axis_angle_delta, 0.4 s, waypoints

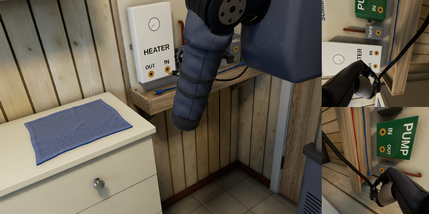R 585 -361 146, 20 -69 -69, 89 43 -17, 6, tips 15 31 124, 15 61 125, 6 44 65, -10 41 58, -22 41 52. L 488 126 149, 26 65 -71, -96 26 -12, 6, tips 15 -33 124, 15 -63 125, 7 -44 65, -10 -41 57, -22 -41 52. Base. Camera -405 546 482, 84 -31 -44, -39 -92 -10

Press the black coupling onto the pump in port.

right position: 2.4 -0.1 -1.6; rotation: -0.38 0.53 0.76 25.8; gripper: 0.0; thumb: 0.2 1.9 -0.7; index: 0.3 -1.9 -0.7; middle: 0.0 0.1 -0.3; ring: 0.0 0.0 -0.1; little: 0.0 0.1 -0.1
left position: 1.3 -12.2 -1.6; rotation: 0.04 0.06 -1.00 28.6; gripper: 0.0; thumb: 0.2 -1.9 -0.7; index: 0.3 1.8 -0.6; middle: 0.0 -0.1 -0.2; ring: 0.0 0.0 0.0; little: 0.0 0.0 -0.1
base: 0.0 0.0 0.0
